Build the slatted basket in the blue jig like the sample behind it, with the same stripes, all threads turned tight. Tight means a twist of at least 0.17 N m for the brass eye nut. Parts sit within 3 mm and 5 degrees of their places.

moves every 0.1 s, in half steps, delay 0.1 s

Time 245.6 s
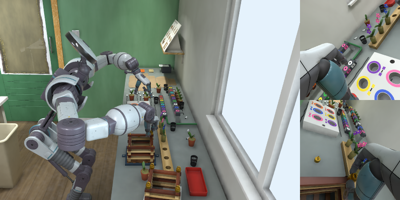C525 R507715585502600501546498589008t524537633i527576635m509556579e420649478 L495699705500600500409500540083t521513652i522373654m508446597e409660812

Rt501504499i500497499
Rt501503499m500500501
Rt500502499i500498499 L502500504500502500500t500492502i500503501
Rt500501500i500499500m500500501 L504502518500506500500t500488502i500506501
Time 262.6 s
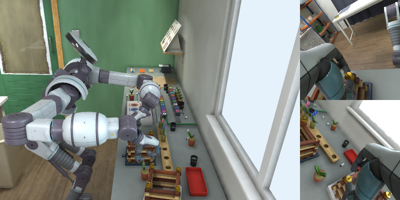C525 R502695497500600500587500549019t524531633i525586636m509554593e369641472 L477715582496600500584503554009t525463634i526423635m509444579e496674702

R495506554500480500500 Lt500501499i500499499
R495508554500478500500 L502496501t500501499i500498499
R495508551500478500500 L502474501t500504499i499496499
R494508552500478500500 L500450503t500503500
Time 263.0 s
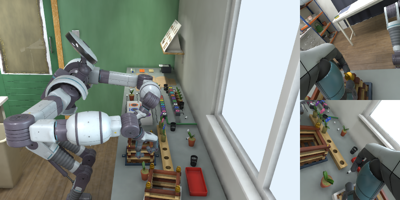C525 R501696508500600500579500562019t524531633i525586636m509554593e371642472 L477714582496600500584503553011t525464633i526421635m509444579e496674702

R495508554502480501500 L502428521500494500500t500501500m500501503e503456522
R495508554502480501500 L505422548501488498500i500499501m500501508e501452553
R494506555500478500500 L509448583501482498500t499500501m500502509e493470594
R494506555500478500500 L512488613500476500500m500500509e481496627
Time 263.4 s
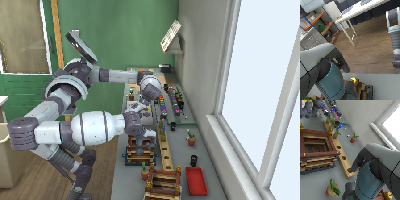C525 R500698519500600500568500573019t524531633i525586636m509554593e375645471 L478700587497600500582502557014t525466633i526417634m509445582e496666707

R495506554499478502500 L515508625499472502500t499500500m500500506e469506648
R495506554500480503500 L515510625502470501500e459506648
R495508554502480501500 L513508624502470501500m500500502e449504641
R495508551500478500500 L512508623502472501500e441502635
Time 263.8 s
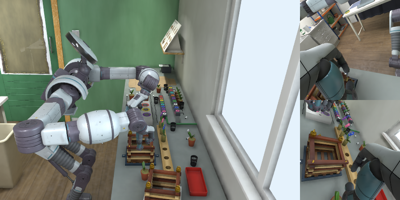C525 R498699531500600500555500583019t524531633i525586636m509554593e381649471 L480700612498600499569502572014t524466633i526417635m509446592e490666737

R494508552500478500500 L513508624502472501500e432502631
R495508554500480500500 L513508624502470501500e422500627
R495508554500480503500 L513508624503470500500e414498621
R494506552500478503500 L513508624503472500500e407498613
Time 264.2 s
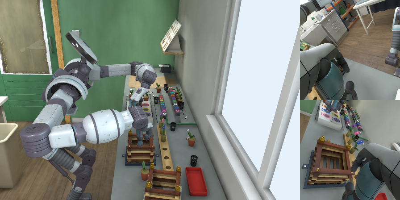C525 R497701542500600500542500591019t524531633i525586636m509554593e387653471 L483701638498600499552502586014t524466633i526417635m509446593e474666766

R495506551500478500500 L513508624502472501500e399496607
R495508554500480500500 L513508624502472501500e394496601
R495508554500480500500 L513506624503472500500e392494590
R495508554500478500500 L515506622503472500500e389492580
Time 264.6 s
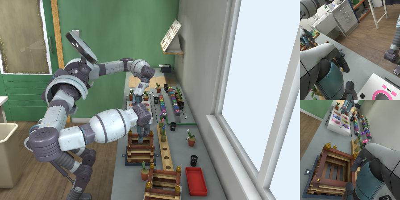C525 R495702553500600500527500596019t524531633i525586636m509554593e396659472 L485703665498600499532502595014t524466633i526417635m509446593e452666789

R495506554502478501500 L513506621502472501500e384490574
R494508552500478503500 L512508623502470501500e385490562
R494508552499480502500 L513508624503470500500e385488555
R495508554500480500500 L513508624503472500500e390488546
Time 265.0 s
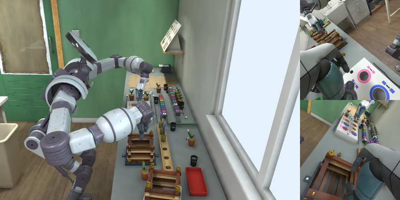C525 R494704565500600500511500599019t524531633i525586636m509554593e406665473 L487704692498600499511501599014t524466633i526417635m509446593e427664805

R495506554500478500500 L513508624503472500500e398486534
R495508554500478500500 L515508622503470500500
R495508554499480502500 L515508622501470498500
R494508552500480503500 L513508624500472500500
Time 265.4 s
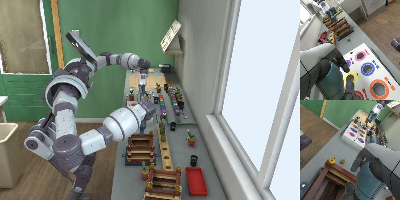C525 R493705576500600500495500600019t524531633i525586636m509554593e417671477 L490706719499600499489501599014t524466633i526417635m509446593e404661813

R494506552502478501500 L513506624502472501500
R495508554500478500500 L515506622503472500500
R495508554500478500500 L515508622503470500500
R495508554500480500500e556522531 L513508624501470498500
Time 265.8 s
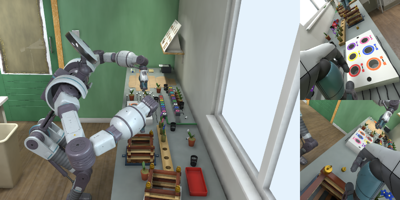C525 R491707587500600500480500598019t524531633i525586636m509554593e428678482 L492707745499600499468501595014t524466633i526417635m509446593e387659816

R494508552500480500500e555518533 L513508624501472498500
R494506552500478500500e554518532 L513506624503472500500
R495508554500478500500 L515508622503470500500
R495508554500480500500 L515508622501470498500
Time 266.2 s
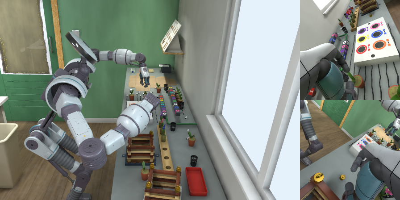C525 R490709599500600500464500593019t524531633i525586636m509554593e440683489 L495709772499600499449500586014t524466633i526417635m509446593e376656816

R495508554500480500500 L515508622501472498500
R495506551502480501500 L513508618503472500500e486502502
R497506542500484503500 L511506597503476500500e494504501
R498504530499488502500 L509504569501484498500e496502499
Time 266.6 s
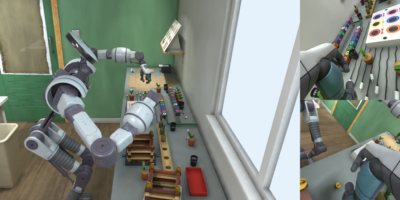C525 R489710610500600500450500587019t524531633i525586636m509554593e451687498 L497711799500600499431500573014t524466633i526417635m509446593e371655816

L504502535501492498500
R498500503
hold
hold
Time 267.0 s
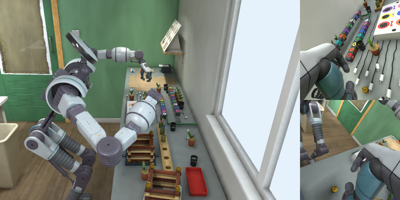C525 R488711614499600499446500584019t524531633i525586636m509554593e455689502 L498711808500600499426501567014t524466633i526417635m509446593e371656816

hold
Re499476492
Re498456486
R500500500501500498500e496448482
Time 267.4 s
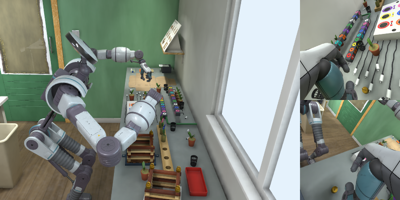C525 R488711614499600499446500584019t524531633i525586636m509554593e455687501 L498711808500600499426501567014t524466633i526417635m509446593e371656816

Re498450486
R501500498e498452489
Re499452492
Re499450492
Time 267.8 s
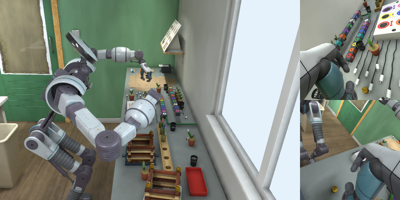C525 R488711614500600500446500584019t524531633i525586636m509554593e455676498 L498711808500600499426501567014t524466633i526417635m509446593e371655816

Re497448490
Re498456493
Re500456497
Re498454496
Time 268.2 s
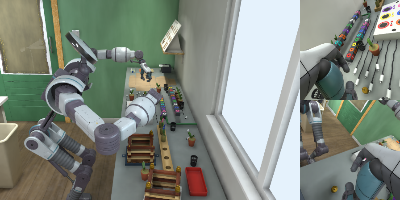C525 R488711614500600500446500584019t524531633i525586636m509554593e455666497 L498711808500600499426501567014t524466633i526417635m509446593e371655816

Re500452500
Re498454499
Re499454502
Re499454502 Le502502501
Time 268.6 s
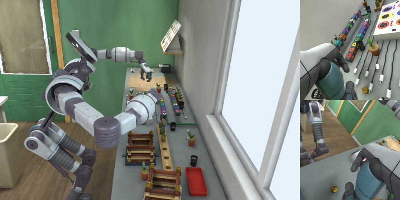C525 R488711614499600500446500584019t524531633i525586636m509554593e454656496 L498711808500600499426501567014t524466633i526417635m509446593e371655816

Re502454504
R500500500e499456504 Le500506500
Re500448507
Re498450506
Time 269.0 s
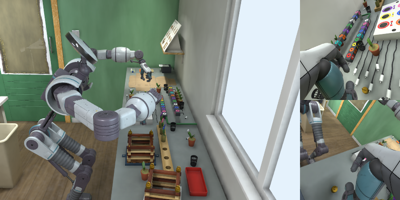C525 R488711614499600500446500584019t524531633i525586636m509554593e454647497 L498711808500600499426501567014t524466633i526417635m509446593e371656816

Re500452510
Re499454509
Re499452512
Re499454512
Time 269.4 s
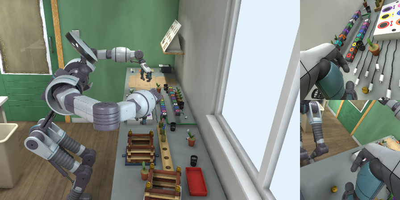C525 R488711614499600500446500584019t524531633i525586636m509554593e454636498 L498711808500600499426501567014t524466633i526417635m509446593e371656816

Re501462513
hold
hold
hold
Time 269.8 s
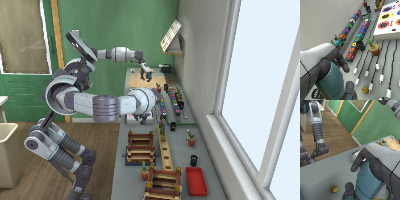C525 R488711614499600500446500584019t524531633i525586636m509554593e454629500 L498711808500600499426501567014t524466633i526417635m509446593e371656816

R501540498e510540497
R500580500
R500600497
R501596498e518540506
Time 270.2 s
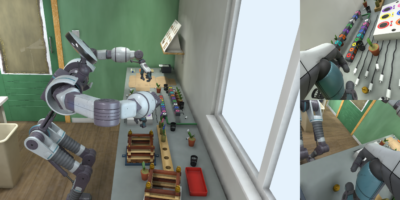C525 R488719614499600500446500584019t524531633i525586636m509554593e456635500 L497711808500600499426501567014t524466633i526417635m509446593e371656816

R500596500e520536510
R500590500e522536514
R500564500e512524507
R500536500
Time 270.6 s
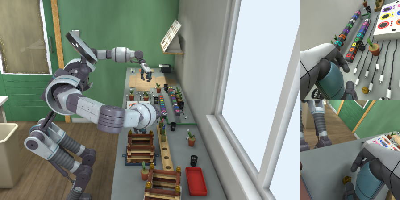C525 R488739614499600500446499584019t524531633i525586636m509554593e460644502 L498711808500600500426501567014t524466633i526417635m509446593e371656816

R498514499
hold
R500502500500498500500
R500502500
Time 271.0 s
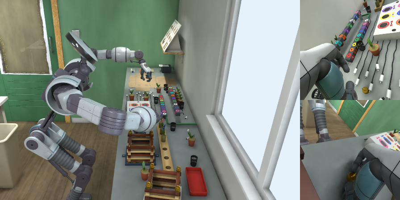C525 R488744614499600500446499584019t524531633i525585635m509554593e461646502 L498711808500600499426501567014t524466633i526417635m509446593e371656816

hold
Rt500502500i500499501
Rt500505500i501496501
R500500497
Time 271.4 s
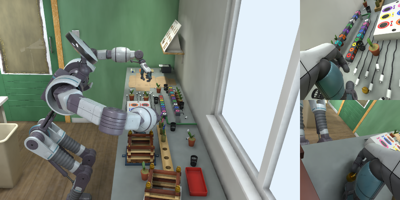C525 R488744614499600500445499584018t524531633i525585635m509554593e461646503 L498711808500600499426501567014t524466633i526417635m509446593e371656816

Ri501495500
Rt500502500i500495500
Ri500495500
R500500500t500502500i500496501
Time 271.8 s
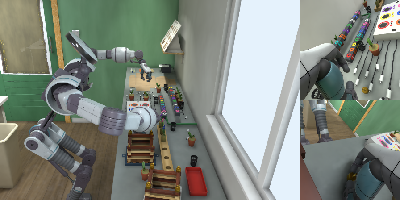C525 R488744614499600500445499584010t524536634i527579635m509554593e461646502 L498711808500600499426501567014t524466633i526417635m509446593e371656816

Rt500499499i500499500
Rt500502498i500498498m500500497
Rt501505497i501496497m500499496
Rm500499496
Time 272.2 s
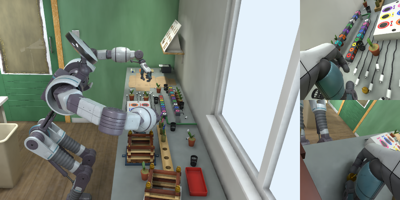C525 R488744614499600500445499584009t524536633i526576635m509554591e461646502 L498711808500600499426501567014t524466633i526417635m509446593e371656816

Rt500506499i501495499m500500496
R499494502m500500496
R500474500m500500496
R502448501m500500496
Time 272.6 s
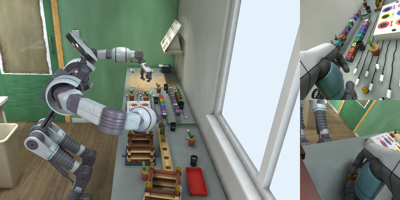C525 R488743614499600500445499584007t524537633i527576635m509554586e461646502 L498711808500600499426501567014t524466633i526417635m509446593e371656816

R502416497t500503499i500496499m500500496e481460491
R503392490t500502499i500497499m500501497e472456484
R510388465t501503499e457462474
R519402440i501496498m500502499e446474463
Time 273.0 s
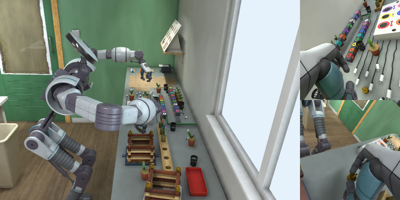C525 R489724612500600500445500584008t524537633i526576635m509554581e456639500 L498711808500600499426501567014t524466633i526417635m509446593e371656816

R525412422t501504499i501495498m500501498e444482464
R529420412499502502500t501505498e443490463
R532446402t501506498i501494498e448502467
R536472390e452532465
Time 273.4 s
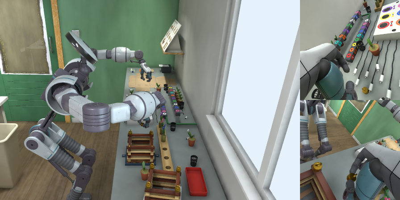C525 R495706595500600501446499584008t524537633i527576635m509555579e444635492 L498711808500600499426501567014t524466633i526417635m509446593e371656816

R538490384t501507498i501493497e458538469
R539500380e465528477
R540502381m500501499e469516482
R537502386e475510487
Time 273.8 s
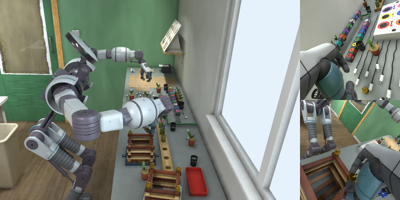C525 R503703571499600501446499584008t525537633i526576635m509555579e435641485 L498711808500600499426501567014t524466633i526417635m509446593e371656816

R528502407e484510491
R522502432e489504495
R513504462
hold
